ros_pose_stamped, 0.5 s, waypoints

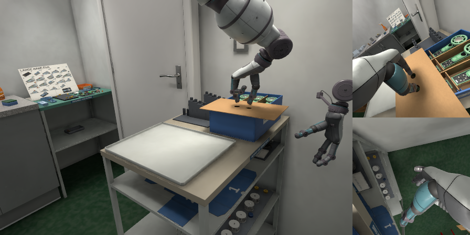R 302 -120 789, 39 72 -57, -41 -42 -81, 119, tips 21 -14 152, 30 130 154, 6 130 155. L 528 9 980, 3 1 -100, -96 -29 -3, 18, tips 21 -31 153, 22 -85 155, 9 -55 93. Base. Camera -59 763 1237, 78 -53 -33, -58 -81 -7
right_pose: {position: {x: 0.3019, y: -0.1204, z: 0.7887}, orientation: {x: -0.840, y: 0.286, z: -0.075, w: 0.455}}
right_gripper: {position: 0.1190}
right_thumb: {thumb_x: 0.0213, thumb_y: -0.0136, thumb_z: 0.1519}
right_index: {index_x: 0.0299, index_y: 0.1296, index_z: 0.1536}
right_middle: {middle_x: 0.0057, middle_y: 0.1303, middle_z: 0.1545}
left_pose: {position: {x: 0.5283, y: 0.0093, z: 0.9802}, orientation: {x: -0.804, y: 0.594, z: -0.010, w: 0.011}}
left_gripper: {position: 0.0181}
left_thumb: {thumb_x: 0.0211, thumb_y: -0.0314, thumb_z: 0.1531}
left_index: {index_x: 0.0225, index_y: -0.0852, index_z: 0.1548}
left_middle: {middle_x: 0.0086, middle_y: -0.0545, middle_z: 0.0927}
base: {forward: 0.0000, left: 0.0000, turn_left: 0.000}

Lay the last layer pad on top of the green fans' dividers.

right_pose: {position: {x: 0.3021, y: -0.1201, z: 0.7889}, orientation: {x: -0.840, y: 0.286, z: -0.075, w: 0.455}}
right_thumb: {thumb_x: 0.0212, thumb_y: -0.0135, thumb_z: 0.1519}
right_index: {index_x: 0.0300, index_y: 0.1295, index_z: 0.1536}
right_middle: {middle_x: 0.0057, middle_y: 0.1302, middle_z: 0.1545}
left_pose: {position: {x: 0.5283, y: 0.0119, z: 0.9548}, orientation: {x: -0.807, y: 0.590, z: -0.010, w: 0.011}}
left_gripper: {position: 0.0182}
left_thumb: {thumb_x: 0.0208, thumb_y: -0.0318, thumb_z: 0.1531}
left_index: {index_x: 0.0223, index_y: -0.0851, index_z: 0.1548}
left_middle: {middle_x: 0.0086, middle_y: -0.0546, middle_z: 0.0929}
base: {forward: 0.0000, left: 0.0002, turn_left: 0.000}
